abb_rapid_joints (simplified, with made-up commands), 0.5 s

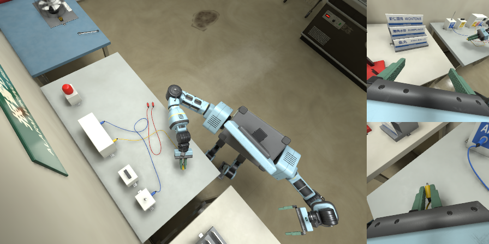R joints -19 102 59 136 -96 41 17, 479 -227 896, 53 52 -68, 71 -71 1, 14. L joints 39 70 50 124 114 -87 172, 399 383 1055, 60 -60 -53, -70 -71 0, 110. Torso joints 269. Base. Camera 810 -189 2186, -41 -16 -90, -61 78 13
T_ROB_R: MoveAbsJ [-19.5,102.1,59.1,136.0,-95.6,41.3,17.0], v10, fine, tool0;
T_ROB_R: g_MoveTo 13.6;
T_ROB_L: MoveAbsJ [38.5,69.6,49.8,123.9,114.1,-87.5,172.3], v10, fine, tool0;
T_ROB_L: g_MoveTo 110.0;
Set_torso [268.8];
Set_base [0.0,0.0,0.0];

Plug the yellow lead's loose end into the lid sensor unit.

T_ROB_R: MoveAbsJ [-16.0,100.5,57.9,128.8,-103.8,49.6,31.9], v200, fine, tool0;
T_ROB_R: g_MoveTo 0.0;
